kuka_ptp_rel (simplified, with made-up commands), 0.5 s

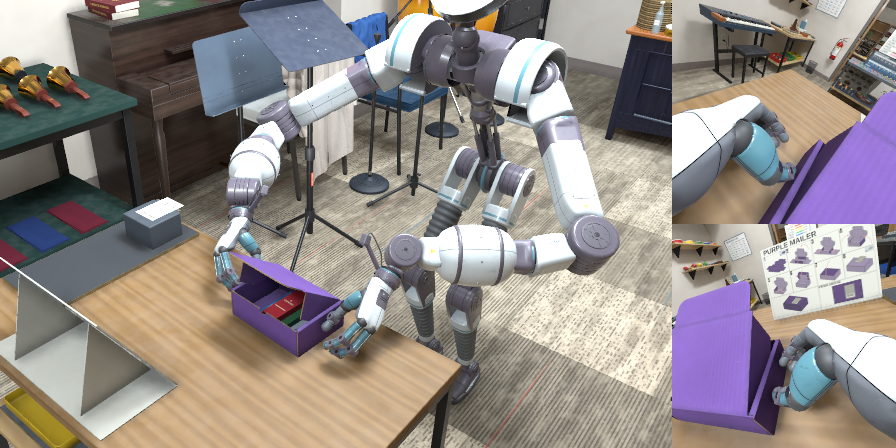R joints 73 43 -58 90 61 -32 60, 853 -106 852, 8 74 -67, 99 -10 0, 40, tips 20 28 153, 30 88 155, 6 88 154. L joints 71 44 -59 100 14 -59 130, 869 183 852, 54 -54 -65, -63 -77 12, 40, tips 21 -28 153, 30 -88 155, 6 -89 155. Torso joints 444. Base. Camera 1724 938 1841, -64 -56 -52, -67 74 2

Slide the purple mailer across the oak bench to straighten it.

R: PTP_REL {A1 1.48, A2 2.25, A3 0.52, A4 1.50, A5 1.61, A6 -1.88, A7 -1.24}
R: GRIP(62.8)
R: SET_thumb({thumb_x 1.3, thumb_y -14.8, thumb_z -0.1})
R: SET_index({index_x -0.6, index_y 13.0, index_z -0.3})
R: SET_middle({middle_x 0.0, middle_y 10.1, middle_z 0.0})
L: PTP_REL {A1 -1.92, A2 3.86, A3 0.99, A4 3.77, A5 0.42, A6 1.39, A7 0.48}
L: GRIP(57.4)
L: SET_thumb({thumb_x 0.9, thumb_y 0.4, thumb_z -0.5})
